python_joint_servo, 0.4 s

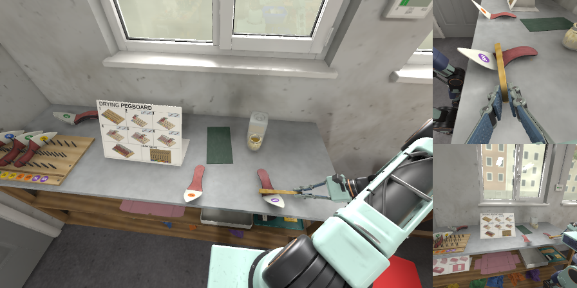R joints 49 67 -3 90 41 69 -2, 386 -185 31, 12 77 -63, 97 5 25, 13. Torso joints 410. Base. Head 6 49. Camera -2 143 763, 66 7 -75, 10 -99 0
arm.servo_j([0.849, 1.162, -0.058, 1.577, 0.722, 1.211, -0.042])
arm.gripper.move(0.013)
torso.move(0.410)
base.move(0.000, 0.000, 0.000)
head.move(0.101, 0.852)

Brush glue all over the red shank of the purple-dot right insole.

arm.servo_j([0.847, 1.160, -0.057, 1.580, 0.723, 1.207, -0.042])
arm.gripper.move(0.009)
head.move(0.098, 0.850)
